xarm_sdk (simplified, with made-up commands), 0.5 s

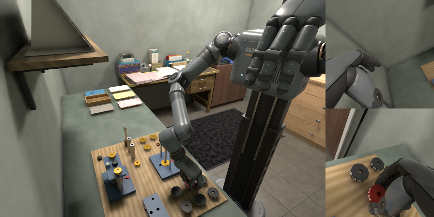R 496 -22 45, 0 0 -100, -19 98 0, 38, tips 17 19 124, 26 73 125, 6 74 125, -13 40 60. L 580 181 586, 0 0 -100, -100 -1 0, 96, tips 17 13 122, 29 -106 123, 6 -107 125, -18 -107 121. Base. Camera 917 281 674, -57 -66 -48, -76 65 1
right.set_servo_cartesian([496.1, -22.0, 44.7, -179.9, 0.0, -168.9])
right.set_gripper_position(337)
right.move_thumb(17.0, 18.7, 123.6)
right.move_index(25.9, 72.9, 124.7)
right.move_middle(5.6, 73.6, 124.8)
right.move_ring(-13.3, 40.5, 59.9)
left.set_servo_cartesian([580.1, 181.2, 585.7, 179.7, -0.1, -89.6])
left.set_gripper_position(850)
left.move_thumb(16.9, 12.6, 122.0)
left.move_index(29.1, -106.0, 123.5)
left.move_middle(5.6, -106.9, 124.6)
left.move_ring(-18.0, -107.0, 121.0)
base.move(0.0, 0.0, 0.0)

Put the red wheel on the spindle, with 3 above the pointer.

right.set_servo_cartesian([495.9, -49.0, 134.0, -180.5, 0.2, -180.9])
right.set_gripper_position(205)
right.move_thumb(17.6, 31.9, 121.4)
right.move_index(25.9, 65.9, 123.7)
right.move_middle(5.6, 66.6, 122.6)
right.move_ring(-13.3, 41.5, 56.9)
left.set_servo_cartesian([579.8, 180.8, 585.9, 179.7, 0.0, -89.6])
